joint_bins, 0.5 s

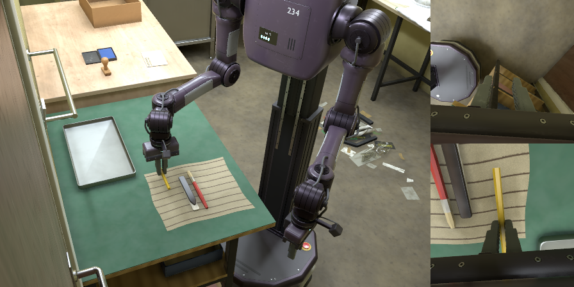R joints -6 0 8 95 -43 -89 -24, 403 -226 61, 0 0 -100, 86 -51 0, 9. L joints -3 -1 13 97 -4 -93 -99, 428 298 90, 0 0 -100, 100 0 0, 32. Torso joints 857. Base. Camera 1204 534 1086, -64 -44 -63, -60 80 5

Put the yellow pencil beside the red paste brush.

125 142 60 125 155 138 170 1 128 128 128 128 128 128 128 74 128 128 128 128
